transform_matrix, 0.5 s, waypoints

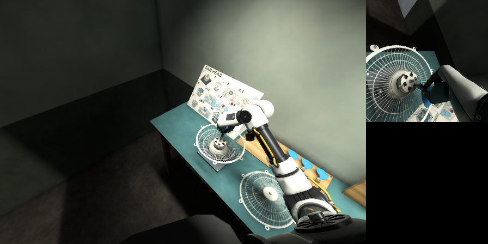R 477 -337 149, 21 -16 -96, 55 84 -2, 0, tips 15 38 124, 16 54 125, 6 44 67, -9 41 60, -20 38 54. Base. Head -15 46. Camera 71 -24 708, 67 -18 -72, -26 -97 0
matrix: -0.809 0.547 0.215 0.477 0.523 0.837 -0.161 -0.337 -0.267 -0.018 -0.963 0.149; gripper: 0.000; thumb: 0.015 0.038 0.124; index: 0.016 0.054 0.125; middle: 0.006 0.044 0.067; ring: -0.009 0.041 0.060; little: -0.020 0.038 0.054
base: 0.000 0.000 0.000
head: -0.262 0.802

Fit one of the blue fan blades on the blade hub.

matrix: -0.809 0.542 0.227 0.476 0.520 0.840 -0.154 -0.335 -0.275 -0.007 -0.962 0.143; thumb: 0.016 0.043 0.123; index: 0.017 0.049 0.124; ring: -0.010 0.041 0.059
head: -0.261 0.802
